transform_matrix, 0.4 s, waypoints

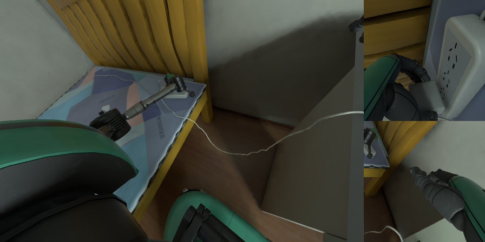R 499 -63 856, 14 17 -98, 64 74 22, 23, tips 68 88 86, 31 122 114, 5 130 121, -20 123 115, -44 104 100. L 594 595 529, -30 76 -58, -93 -37 -1, 47, tips 12 -13 124, 24 -75 125, 7 -76 125, -10 -43 56, -22 -42 51. Base. Head 39 35. Camera 260 54 1010, 29 52 -80, 56 -77 -29
right matrix: -0.755 0.641 0.140 0.499 0.656 0.736 0.170 -0.063 0.006 0.220 -0.976 0.856; gripper: 0.023; thumb: 0.068 0.088 0.086; index: 0.031 0.122 0.114; middle: 0.005 0.130 0.121; ring: -0.020 0.123 0.115; little: -0.044 0.104 0.100
left matrix: 0.224 -0.929 -0.295 0.594 -0.535 -0.370 0.759 0.595 -0.815 -0.012 -0.580 0.529; gripper: 0.047; thumb: 0.012 -0.013 0.124; index: 0.024 -0.075 0.125; middle: 0.007 -0.076 0.125; ring: -0.010 -0.043 0.056; little: -0.022 -0.042 0.051
base: 0.000 0.000 0.000
head: 0.684 0.618

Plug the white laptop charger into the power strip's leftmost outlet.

right matrix: -0.756 0.641 0.133 0.500 0.654 0.738 0.164 -0.060 0.007 0.211 -0.977 0.856; thumb: 0.069 0.088 0.086; index: 0.031 0.122 0.115; middle: 0.005 0.131 0.121
left matrix: 0.215 -0.930 -0.297 0.592 -0.544 -0.367 0.754 0.596 -0.811 -0.001 -0.585 0.515; gripper: 0.032; thumb: 0.023 -0.077 0.091; index: 0.021 -0.043 0.114; middle: 0.005 -0.046 0.111; ring: -0.010 -0.043 0.055
